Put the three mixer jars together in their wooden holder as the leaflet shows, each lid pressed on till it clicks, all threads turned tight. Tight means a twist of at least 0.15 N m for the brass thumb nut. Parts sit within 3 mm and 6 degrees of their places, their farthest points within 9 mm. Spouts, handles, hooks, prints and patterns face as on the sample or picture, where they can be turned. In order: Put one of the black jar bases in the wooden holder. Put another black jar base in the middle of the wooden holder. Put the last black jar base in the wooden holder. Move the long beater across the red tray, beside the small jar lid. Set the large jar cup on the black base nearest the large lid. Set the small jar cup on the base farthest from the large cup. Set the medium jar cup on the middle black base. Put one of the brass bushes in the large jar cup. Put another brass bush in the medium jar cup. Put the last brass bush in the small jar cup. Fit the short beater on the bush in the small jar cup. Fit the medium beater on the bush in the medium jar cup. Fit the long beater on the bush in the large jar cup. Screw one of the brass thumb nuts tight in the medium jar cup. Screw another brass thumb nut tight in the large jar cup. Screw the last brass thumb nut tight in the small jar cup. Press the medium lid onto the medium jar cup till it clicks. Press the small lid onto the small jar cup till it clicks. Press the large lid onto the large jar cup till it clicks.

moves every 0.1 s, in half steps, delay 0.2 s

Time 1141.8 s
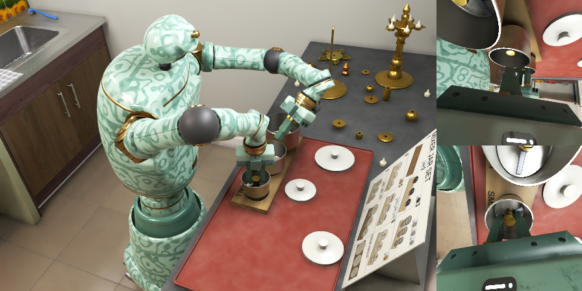C539 R508743502499600500600501490025e475647452 L527725531437572470543500410000e534700613

R501500496498504498500
hold
hold
R500498500
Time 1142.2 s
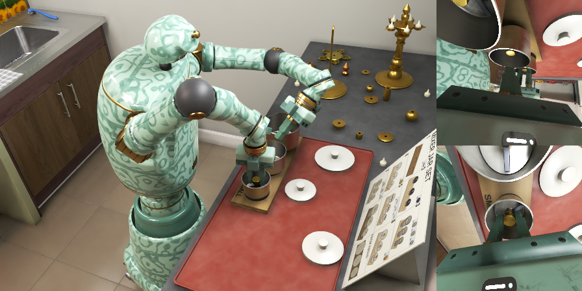C539 R508743501500600500597500475025e474636463 L527725531437572470543500410000e534701613

R500496500500500500511
hold
hold
hold
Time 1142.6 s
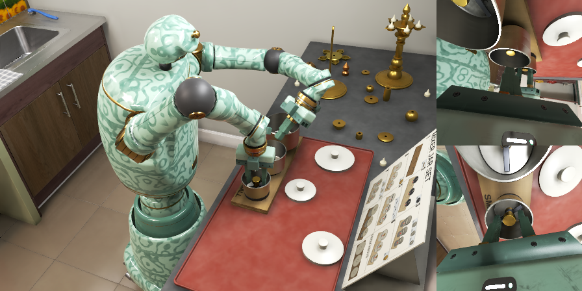C539 R508742501500600500597500475036e474636463 L527725531437572470543500410000e534701613

R498500500500498500500
R498504500500484500500
R498508498500466500500
R498506498500434500500
R498502500500404500500
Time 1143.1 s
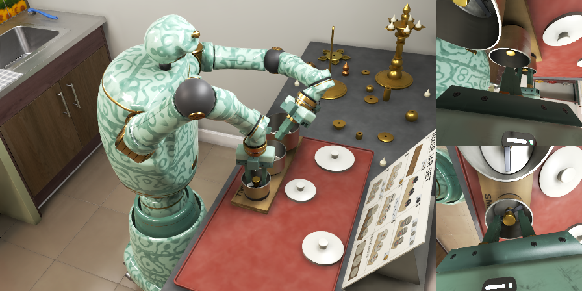C539 R508743501500600500598500479036e474637463 L527725531437572470543500410000e534700613

R498500502500390500500e505562434
R498500502500390500500e506578428
R500500498502390500500
R500500498502388502500
